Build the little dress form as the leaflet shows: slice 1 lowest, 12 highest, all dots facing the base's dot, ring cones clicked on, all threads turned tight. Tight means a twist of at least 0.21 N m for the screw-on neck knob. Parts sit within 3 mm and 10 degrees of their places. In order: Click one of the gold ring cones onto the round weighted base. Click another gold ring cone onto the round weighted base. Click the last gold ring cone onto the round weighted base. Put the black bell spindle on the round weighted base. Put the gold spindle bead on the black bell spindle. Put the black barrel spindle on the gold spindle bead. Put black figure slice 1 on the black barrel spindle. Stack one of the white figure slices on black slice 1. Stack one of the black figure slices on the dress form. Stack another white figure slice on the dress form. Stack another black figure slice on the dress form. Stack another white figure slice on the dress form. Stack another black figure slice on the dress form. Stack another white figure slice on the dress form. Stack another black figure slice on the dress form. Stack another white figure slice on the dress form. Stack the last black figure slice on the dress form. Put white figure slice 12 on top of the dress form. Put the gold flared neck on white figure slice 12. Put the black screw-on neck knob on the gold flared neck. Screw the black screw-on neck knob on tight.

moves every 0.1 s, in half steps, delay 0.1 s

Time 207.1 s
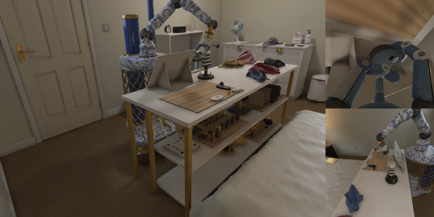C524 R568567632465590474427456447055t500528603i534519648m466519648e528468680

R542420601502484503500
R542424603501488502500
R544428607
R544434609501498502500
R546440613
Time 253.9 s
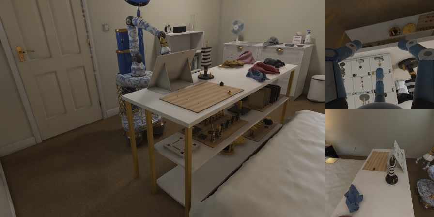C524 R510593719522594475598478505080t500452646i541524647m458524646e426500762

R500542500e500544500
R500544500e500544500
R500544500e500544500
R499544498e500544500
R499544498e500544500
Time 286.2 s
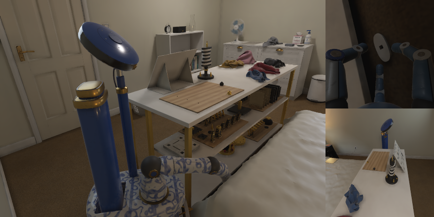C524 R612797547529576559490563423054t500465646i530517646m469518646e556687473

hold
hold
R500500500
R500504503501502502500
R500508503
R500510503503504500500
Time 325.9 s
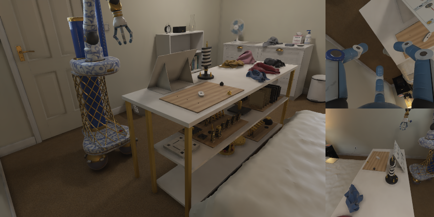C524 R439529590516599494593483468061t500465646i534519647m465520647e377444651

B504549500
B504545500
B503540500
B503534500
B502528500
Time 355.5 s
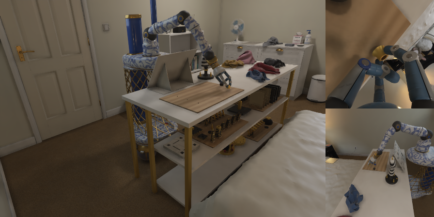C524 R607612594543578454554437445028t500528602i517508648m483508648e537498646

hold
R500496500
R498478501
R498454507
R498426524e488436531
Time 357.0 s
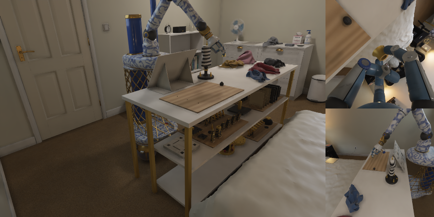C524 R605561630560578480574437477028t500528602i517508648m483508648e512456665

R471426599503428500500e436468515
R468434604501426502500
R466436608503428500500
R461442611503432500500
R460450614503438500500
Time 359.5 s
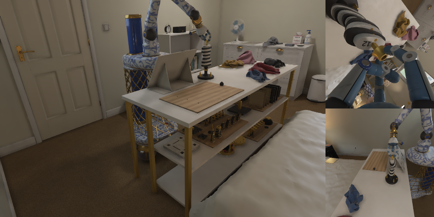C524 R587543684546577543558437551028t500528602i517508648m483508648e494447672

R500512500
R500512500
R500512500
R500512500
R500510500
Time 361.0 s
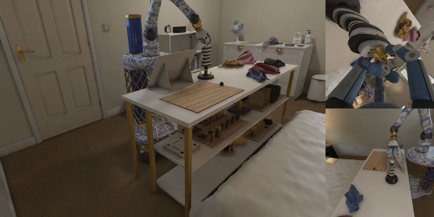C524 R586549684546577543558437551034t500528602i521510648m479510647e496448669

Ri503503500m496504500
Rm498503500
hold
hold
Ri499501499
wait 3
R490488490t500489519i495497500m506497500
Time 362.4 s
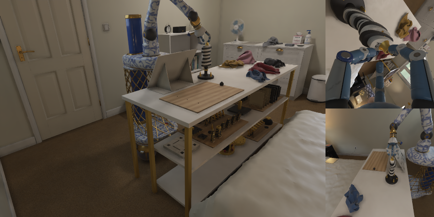C524 R582545677545578543558438553039t500477645i525515646m475515647e492447670

R534570405479478518500
R541580405474474522500t500498500
R548586410469472523500
R550590413466470521500
R551590415464470519500
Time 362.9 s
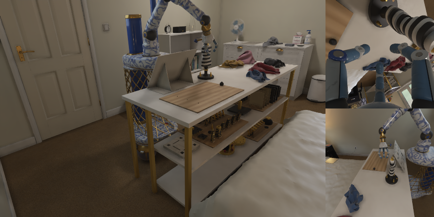C524 R590563653522591535553459574047t500469646i527516646m473516647e512461655

R550590416465470516500
R548592417465474513500
R544594418468476511500e578596504
R538594424472480509500e564596502
R531590437476484505500e548590497
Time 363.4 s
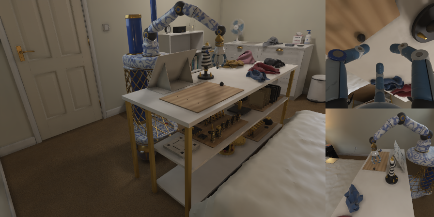C524 R601587631502599511535489593047t500469646i527516646m473516647e534485652

R519576458486490501500e529570496
R510556480
R505530494496500498500
hold
R500500500
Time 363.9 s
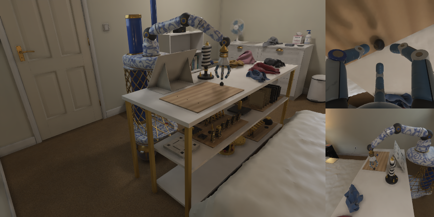C524 R606604621499600500528500596047t500469646i527516646m473516647e542502651

hold
R500502500
R500512500
R500524500
R500536500
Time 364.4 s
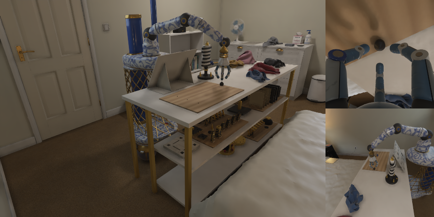C524 R606605621499600500528501596047t500469646i527516646m473516647e542502651

R500540500
R500538500
R500530500
R500518500
R500506500
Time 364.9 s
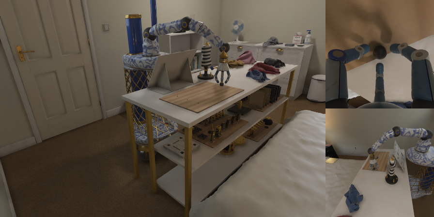C524 R606614621499600500528501596047t500469646i527516646m473516647e543509650

hold
hold
Rt500502500i498499500m503498499
Rt500504500i496498500m505497499
Rm505497500
Rt500504500i496498500
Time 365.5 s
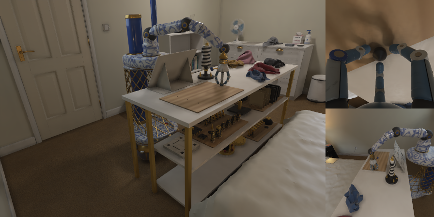C524 R606615621499600500528501596041t500471646i525514646m476514646e544509650

Rt500504500i496498500m504498500
Ri496498500m504498500
Rt500504501i496498500m504498500
Rt500504500i496498500m504498500
Rt500504500i496498500m504497500
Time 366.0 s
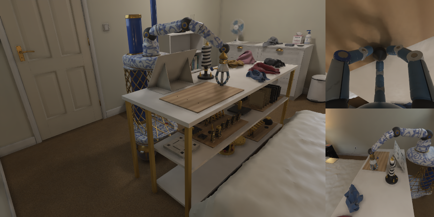C524 R606615621499600500528501596030t500477647i520512646m481511647e544509650

Rt500505500i496497500m504497500
Rt500503499i496497498m504497498
Rt500511495i486492492m514492492
Rt500518490i477487485m523487484
Rt500521489i475486484m525485483
hold
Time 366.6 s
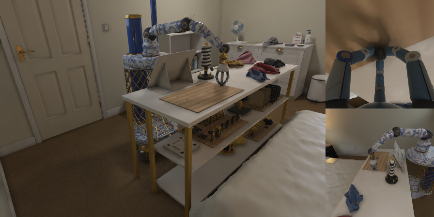C524 R606615621499600500528501596023t500480646i517510646m484509646e544509650

hold
R500478500
R500454503500498500500
R498422514500490500500
R496400528500480500500
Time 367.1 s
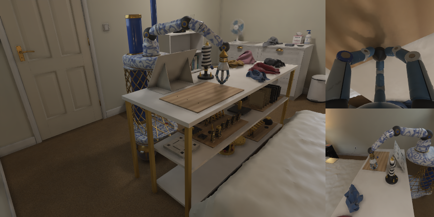C524 R606611621499600500527501596022t500480646i516510645m485510645e543506650

R491386549501466502500
R486384565501454502500
R486388575501444502500
R484392579502436503500
R484396582501432504500
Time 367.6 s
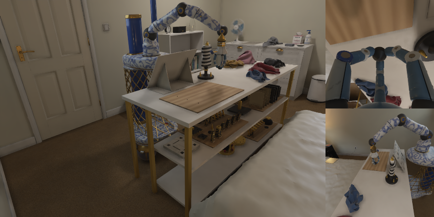C524 R603583634500600499495501600022t500480646i516510645m485510645e535482656

R484398582501428504500m523484485
R480402584501428504500
R479404586501428504500
R477406589502430503500
R475406593501434502500
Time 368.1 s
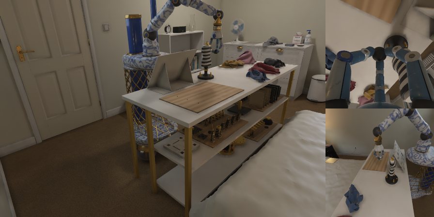C524 R599558655498600498438500578022t500480646i516510645m485509646e524465665

R472410596500440503500i477485485
R468416598500446503500
R469438593502456503500
R474460579502468503500
R482490553501482502500e488488524
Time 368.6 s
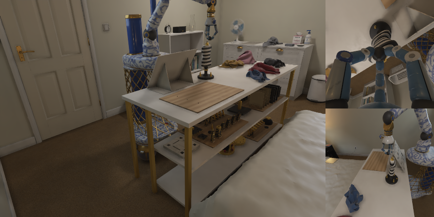C524 R591537679498600497408499539022t500480646i516510645m485509646e513454674

R490514530
R494516512501498502500
hold
hold
hold
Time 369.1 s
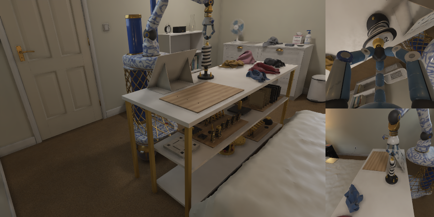C524 R588537686497600497405498531022t500480646i516510645m485509646e512453678

R500502500
R501506502
R500510503499500498500
R500512503
R500510500
R500512500t500520489i477485485m522484484
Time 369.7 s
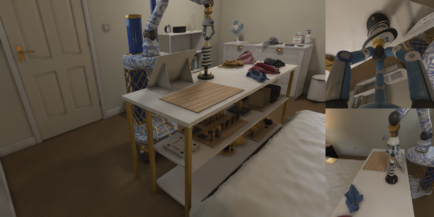C524 R588539687498600497405499531022t500480646i516510645m485509646e512453678

R500512500
R498510501
R499510498
R499512498
R500510500
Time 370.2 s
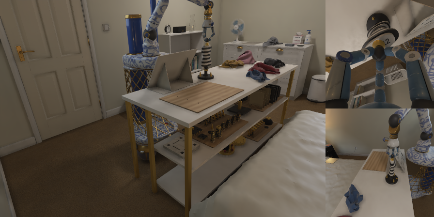C524 R588542687498600497405499531022t500480646i516509645m485509645e513453677

R500500500
hold
R500500500
Rm521484485
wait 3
R500502500500530500500
R500504500500574500500
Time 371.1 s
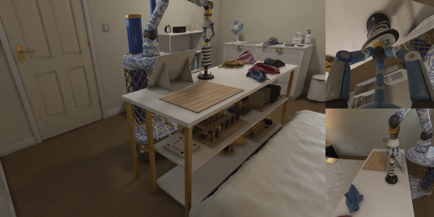C524 R588542687498600497405499531022t500480646i516509645m485509645e513453677

R502504499500602500500
R502504499500610500500
R502506499501610502500
R502506499501610502500
R502506499501610502500
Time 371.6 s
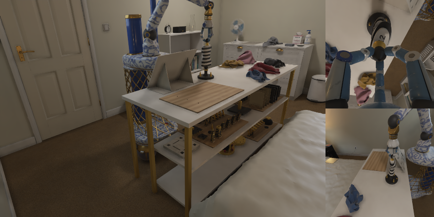C524 R589542687497600499458500591022t500480645i517509645m485509645e514453680

R502506499500612500500
R500506497500612500500
R499506498501612502500m520483486
R499506498501610502500
R499506498501610502500
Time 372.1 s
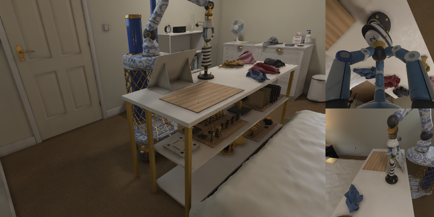C524 R589542686498600502552500585022t500480645i517509645m485509645e513453684

R499506498500610500500
R499506498500610500500
R499506498500610500500
R499506498501612502500
R497506500500612500500
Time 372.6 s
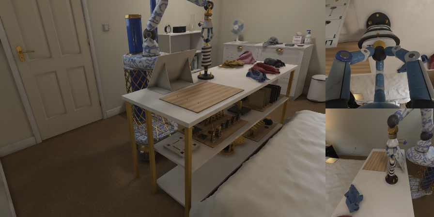C524 R589542686500600502600500504022t500480645i516509645m485509645e512452688

R497506500500612500500
R497506500500610500500
R497506500500610500500
R497506500500610500500
R498506501500610500500
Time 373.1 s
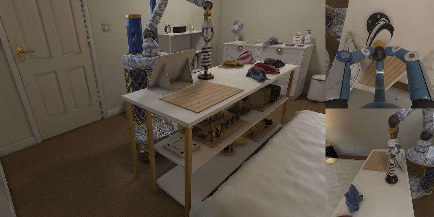C524 R589542686502600501559499419022t500480645i517509645m485509645e511451692

R498506501500612500500
R497506502500612500500
R498506501500612500500
R498506501500610500500
R500506503498610501500
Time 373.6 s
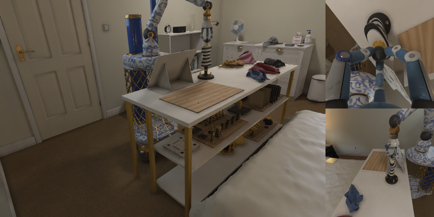C524 R588542686502600499465500406022t500480645i517509645m485509645e511451696

R500506503498610501500
R500506503498610501500
R500506503500610500500
R501506502500580500500m519482486
R500506500498538501500
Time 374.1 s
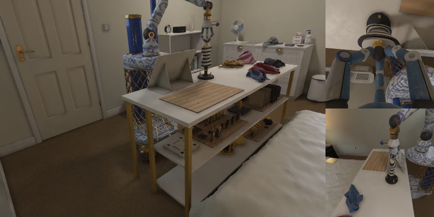C524 R588542686500600497403499477022t500480645i517509645m485509645e513452700

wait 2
R500500500500500500500t500519491i479487487m519486488
Rt500509496i490494495m508492495
Rt500499500i500500501m500499500
Ri501500500m499500500
Rt500499500i501501500m499500500
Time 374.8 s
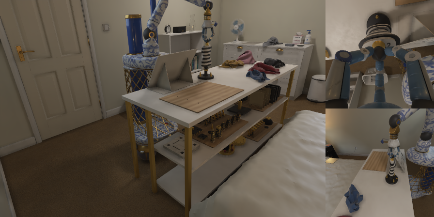C524 R588542686500600497400499493026t500478646i518510646m483510646e513452701

Rt500498500i501501499m498501500
Rt500497500i502501500
Ri502501499m498501499
Rt500500499
Rt500500501i502501500m497502500
R500500500500498500500t500499501i502501501m497502501
R500500500500468500500i502501501m497502501
R499502498503426500500i502501501
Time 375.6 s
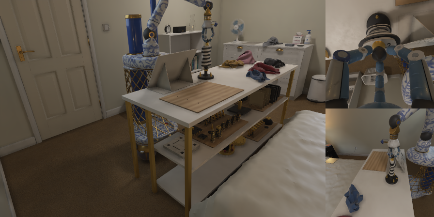C524 R588542686500600497400499491034t500475647i521512646m479512646e513452701

R499502498503398500500t500499500
R500498497503388500500
R502496499503388500500
R502496499502388503500
R499498498501388502500
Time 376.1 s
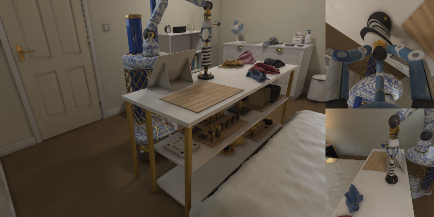C524 R588542686500600499447499415036t500474647i523513647m478513646e512452697

R499498498501388502500
R497498500500388500500
R500500500500388500500
R500500500500388500500
R500500500501390502500
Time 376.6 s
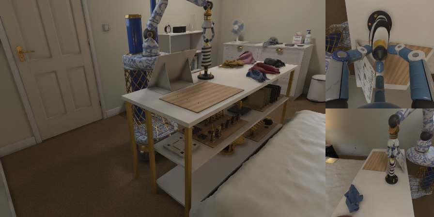C524 R588542686500600499544499410036t500474647i523513647m478513646e512451692

R500500500501388502500
R500500500500388500500
R500500500500388500500
R500500500500390500500
R500500500501390502500
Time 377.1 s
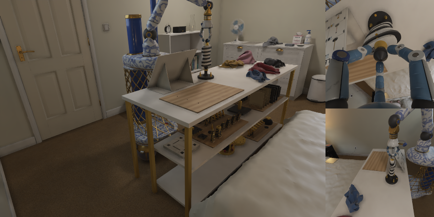C524 R588542686500600499599500489036t500474647i523513647m478513646e512451688

R500500500501390502500
R500498500500388500500
R500500500500388500500
R500500500500388500500
R500500500500388500500
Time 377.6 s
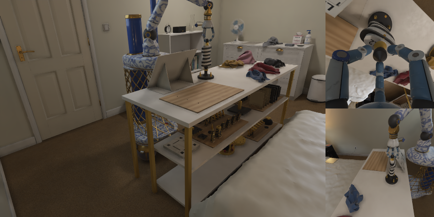C524 R588542686499600500563501577036t500474647i523513647m478513646e512452684

R499500498500388500500
R497500500500388500500
R500498500500388500500e500502490
R500498500500390500500
R500500500500388500500
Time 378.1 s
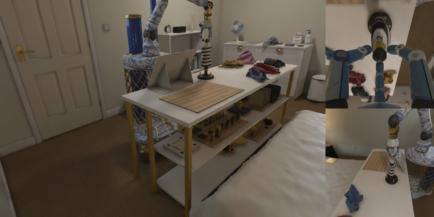C524 R588542686500600500468500595036t500474647i523513647m478513646e512452680

R499500498500390500500
R500500500500420500500
R498500501500464500500
hold
hold
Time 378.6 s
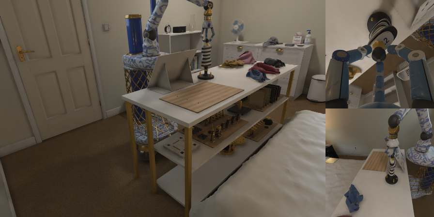C524 R588542686499600500417500555036t500474647i523513647m478513646e512453676

Rt500501500i499500500
Rt500505500i496498500m503498500
hold
Rt500505500i496497500
Rt500504500i496498500m503498500
Rt500500499i497498500m503498501
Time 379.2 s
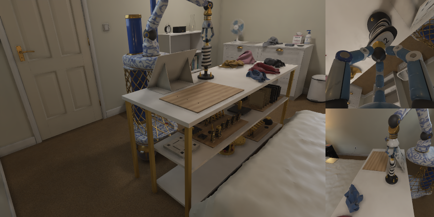C524 R588542686499600500417500556028t500478647i519511647m480511646e512453676

R500500500t500505498i495497498m504498498
R500502500t500511495i488493493m512493494
R500504500t500517493i482490489m518490489
R500506500t500515493i483490490m516490490
R500506500i484491491m516490491
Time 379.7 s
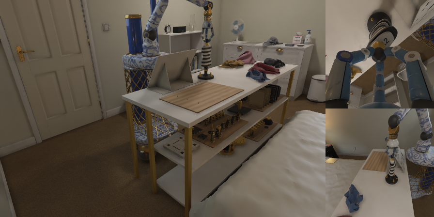C524 R588543686499600500417500556023t500480646i516509645m483510645e512453676

R500508500
R498506501t500514493i483490490m517489490
hold
Rt500515493i482490490m518488490
R501506502500532500500t500516492i481490489m519488489
R501506502500576500500t500517492
R501506502501604502500i480490489
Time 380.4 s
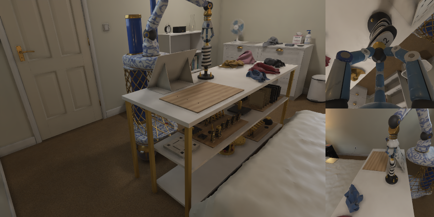C524 R588543686500600499426500567022t500481645i516508645m483511645e512453677

R501504502501614502500m519487488
R501504502500616500500
R501506502500616500500
R503506500500614500500
R504506499500614500500
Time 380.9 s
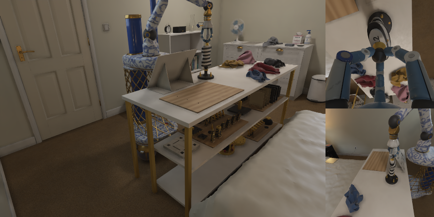C524 R588543686500600500517500598022t500481645i516509645m483511645e512452681

R504506499500614500500
R503506498500616500500
R503506498500616500500
R503506498500614500500
R502506496500614500500m518486489
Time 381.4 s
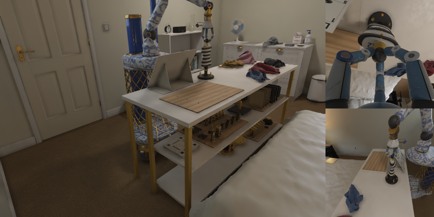C524 R589543687499600499593501537022t500481645i516508645m483511645e513452686

R502506496500614500500
R501506494500616500500
R501506494500614500500i479491489
R499506496500616500500
R498506494500614500500
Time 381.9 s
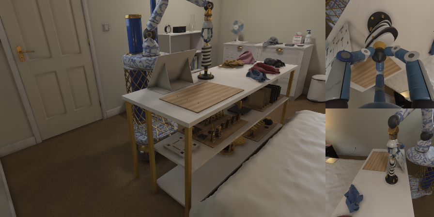C524 R589543686499600500581500441022t500481645i516509645m483510645e513452689

R498506494500616500500
R498506497500616500500
R498508497500614500500
R496506495498614501500
R496506498498616501500
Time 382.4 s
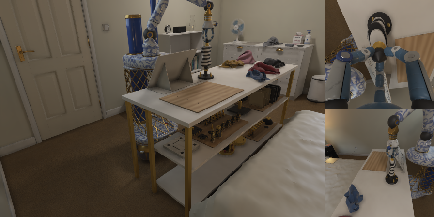C524 R589543686500600500492500400022t500481645i516509645m483510645e513452693

R496508498498616501500
R494506499500614500500
R494506499500614500500
R496508501500616500500
R496506501500614503500
